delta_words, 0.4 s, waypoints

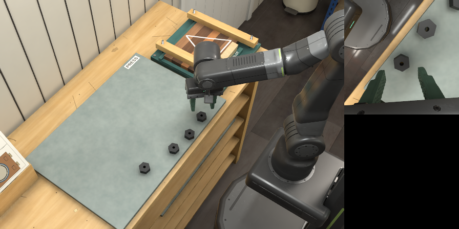R 97 1087 827, 0 100 1, -99 0 -15, 52. Base. Camera 1175, 0 81 59, 100 0 0

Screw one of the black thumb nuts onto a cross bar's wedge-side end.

R right 1 down 55 near 1
